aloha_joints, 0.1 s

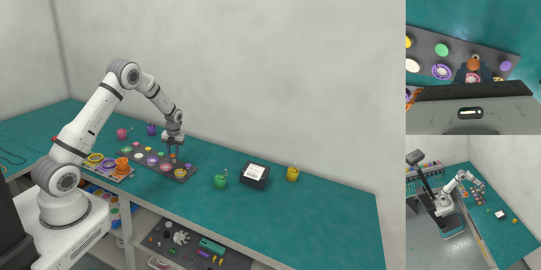R joints 9 42 96 0 42 -24, 624 -89 65, 0 0 -100, 27 -96 0, 32. Torso joints 499. Base. Camera -338 -671 807, 80 35 -48, 43 -90 7
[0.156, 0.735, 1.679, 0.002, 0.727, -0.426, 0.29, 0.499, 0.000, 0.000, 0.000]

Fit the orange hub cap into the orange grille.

[0.119, 0.639, 1.788, 0.001, 0.716, -0.388, 0.00, 0.499, 0.000, 0.000, 0.000]
